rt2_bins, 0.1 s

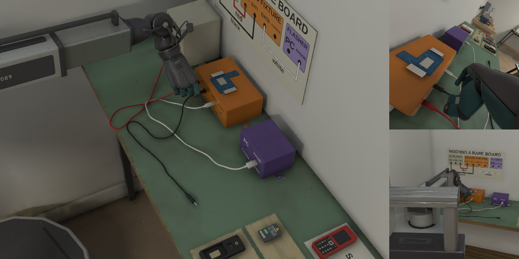R 716 -203 915, 23 8 -97, -25 -96 -14, 10, tips 18 27 104, 17 69 105, 6 36 84, -9 31 78, -18 32 68. Camera -9 -1044 1994, 44 50 -75, 74 -67 -1

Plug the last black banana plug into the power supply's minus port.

0 128 127 128 128 128 126 232 128 130 129 128 127 128 128 128 130 128 128 128 128 128 128
